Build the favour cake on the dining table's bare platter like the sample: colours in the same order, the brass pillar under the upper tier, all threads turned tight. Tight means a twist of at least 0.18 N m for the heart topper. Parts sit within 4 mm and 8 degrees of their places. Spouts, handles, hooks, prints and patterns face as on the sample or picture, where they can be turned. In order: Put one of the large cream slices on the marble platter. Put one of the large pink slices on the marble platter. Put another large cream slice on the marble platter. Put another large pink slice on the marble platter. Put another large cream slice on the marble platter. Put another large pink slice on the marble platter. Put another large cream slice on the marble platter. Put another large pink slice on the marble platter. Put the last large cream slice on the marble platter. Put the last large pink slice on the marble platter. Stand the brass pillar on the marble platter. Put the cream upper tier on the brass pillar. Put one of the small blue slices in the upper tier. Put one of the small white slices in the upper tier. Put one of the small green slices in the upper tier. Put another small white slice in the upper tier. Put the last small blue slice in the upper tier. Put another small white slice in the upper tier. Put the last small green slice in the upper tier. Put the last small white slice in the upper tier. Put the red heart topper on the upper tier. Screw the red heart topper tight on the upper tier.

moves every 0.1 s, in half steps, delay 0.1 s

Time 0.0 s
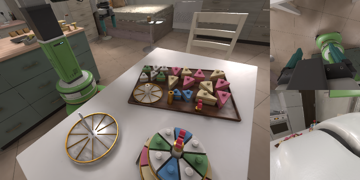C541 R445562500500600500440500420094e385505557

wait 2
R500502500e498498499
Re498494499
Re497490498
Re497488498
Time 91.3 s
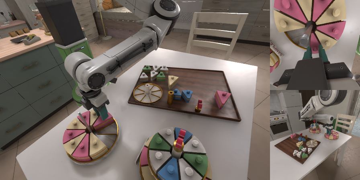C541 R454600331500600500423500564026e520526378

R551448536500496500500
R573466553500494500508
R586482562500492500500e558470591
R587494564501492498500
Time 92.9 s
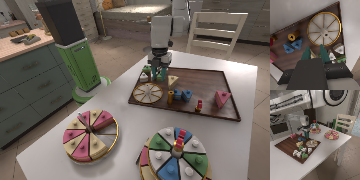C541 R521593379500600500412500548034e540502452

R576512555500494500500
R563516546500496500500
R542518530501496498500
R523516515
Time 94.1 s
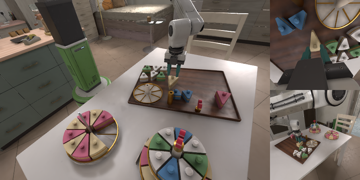C541 R540603393500600500410500543034e536504464

R499526502e498516496
R500512500e498508499
R500504500e500502500
hold
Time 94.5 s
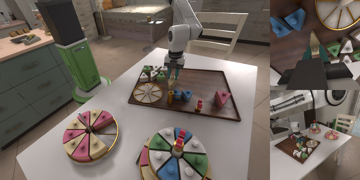C541 R540607393500600500410500543020e535506464

hold
R500498500500500500495
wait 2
R500488500
R498474499
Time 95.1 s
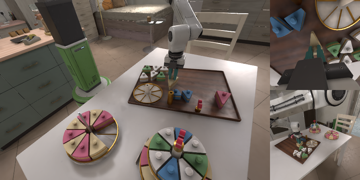C541 R540607393500600500410500543016e535506463

R489452491500502500500
R477436480500506500500
R454438460500514500500
R433448442500522500500e524478449
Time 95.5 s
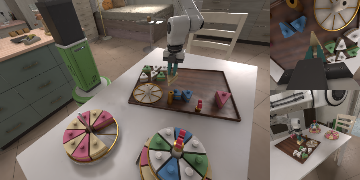C541 R535594388500600500412500547016e537499462

R419464430500526500500e528488428
R415476425500526500500e527500415
R413484426499526502500e521512406
R414486424499528502500
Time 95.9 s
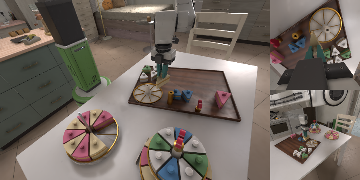C541 R520589375500600500421500561016e542498450

R415488425500528500500
R415488425500526500500
R413488426500526500500
R414488427500526500500e490510381
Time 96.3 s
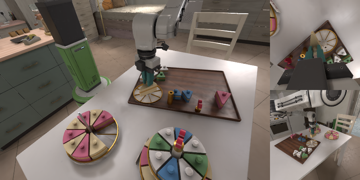C541 R499586357500600500437500577016e544503422

R415488425499528502500e481504377
R415488425499526502500e473510384
R414488424500526500500e464512383
R414488424500526500500e458506386
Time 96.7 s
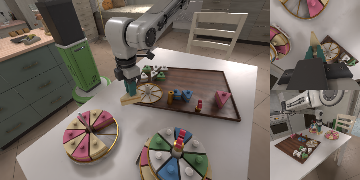C541 R483584343500600500451500587016e541504402

R414494424499528502500
R418504429499526502500
R430520439498522499500
R445532452498518499500
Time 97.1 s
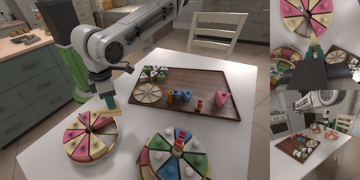C541 R464585326500600500470500595016e527507375

R467534471
R486528488499504502500
R497516498
Re499496497
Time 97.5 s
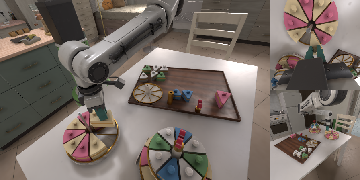C541 R459591322499600500475500597016e523511371

hold
hold
R502512501
R502526501
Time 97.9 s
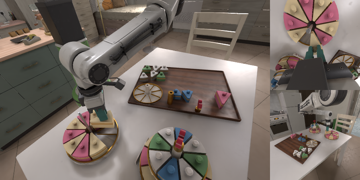C541 R459591322499600500475500597016e523510371

R500538500
R500542500
R500538500
R500528500
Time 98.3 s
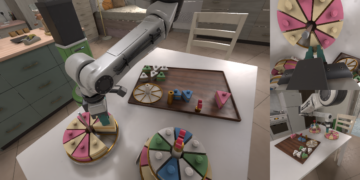C541 R460599322499600500475500597016e522515371

R497518501
R500510500501500498510
hold
hold
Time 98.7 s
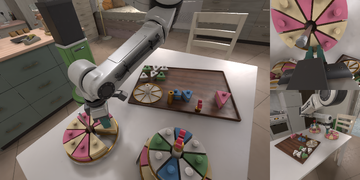C541 R459603322500600500475500597016e520517371

hold
hold
hold
R500488500
R503476502
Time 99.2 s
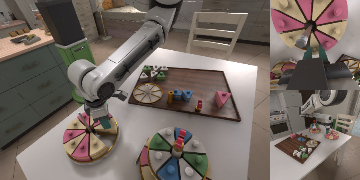C541 R460603322500600500475500597026e520517371

R518458505500496500500e523472513
R539448509500492500500e534462525
R568454516500488500500e546466547
R590468523500484500508e552472566
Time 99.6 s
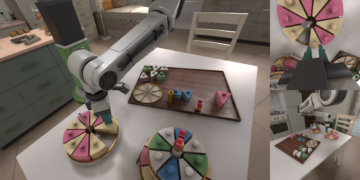C541 R464595323500600500472500596026e524512374

R605484526500482500500e552478577
R607494527500482500500e545484580
R608502528500480500500e538488577
R608504528500480500500
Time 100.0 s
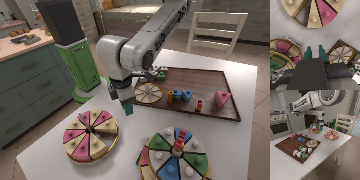C541 R485591328500600500461500592026e535507389

R609504527500480500500
R609502527500480500500
R608502526500480500500
R608502526501480498500e512492554
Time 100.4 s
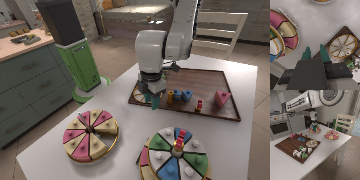C541 R508591334500600500447500585034e541506405

R608504526501480498500e510492547
R607504527500480500500e507494543
R608504528500482500500e505498539
R609502527500482500500e503500535
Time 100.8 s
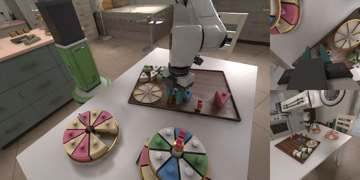C541 R531592339500600500435500576034e543505416

R608504526498480499500e501502527
R607504527498480499500e501506517
R607504527500480500500e498506513
R608504526501480498500e498504503
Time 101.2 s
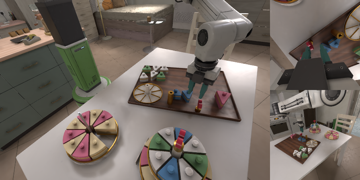C541 R557593346499600500424500565034e543506422

R608504526501480498500e498508489
R605506526500482500500e497512483
R593510523498484499500e495514478
R576516519499486497500
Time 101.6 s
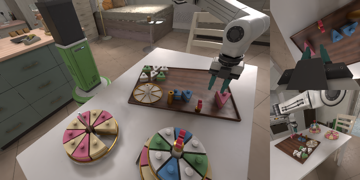C541 R577594351499600500417499555034e543507420

R552516512499490497500
R529516507
R512510500500498500500
hold
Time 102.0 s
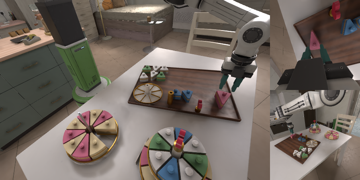C541 R589598354500600500413500549034e541511415

hold
hold
R499512502
R499528502
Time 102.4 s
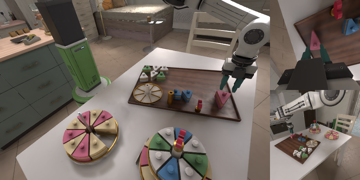C541 R589598354500600500412500548034e541511415

R497536501
R498534499500500500479
R500524500
R500514500
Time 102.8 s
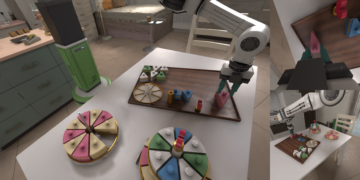C541 R589606354499600500412500548034e539516412

R500504500
hold
hold
hold
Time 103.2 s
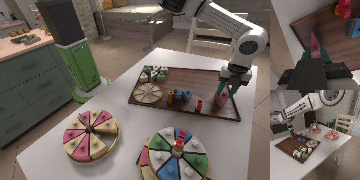C541 R589607354500600500412500548034e539516411

hold
hold
hold
R500498500501500498495
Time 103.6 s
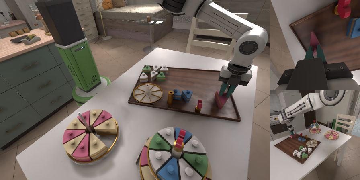C541 R589607354500600500412500548017e539516411

hold
hold
R500488500
R498474499
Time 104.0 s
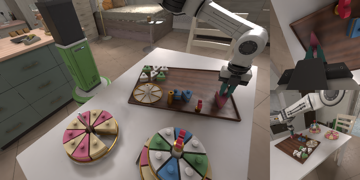C541 R589607354500600500412500548016e539516411

R494450498499502502500
R483434496499506502500e518454534
R454432486500516500500
R424442477500524500500
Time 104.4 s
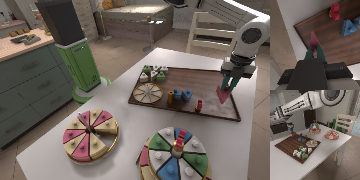C541 R587595353500600500414500551016e542510416

R404458468500530500500
R398474466502532501500
R393486466502534501500e503484495
R392490464501534503500e501488491
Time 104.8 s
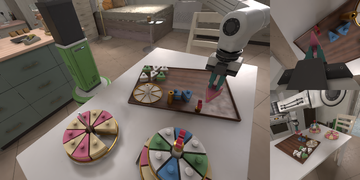C541 R567588347501600500427500569016e544504422

R392490464499534502500e500492481
R394492464499534502500e499494476
R394492464500534500500e499492466
R393492466500534500500e497492457
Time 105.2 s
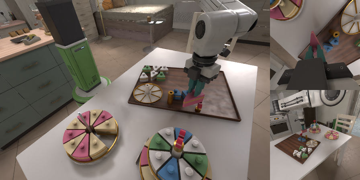C541 R541586338500600500450500586016e544501416

R393490466500532500500
R394490464500532500500
R394492464502534501500
R393492466502534501500
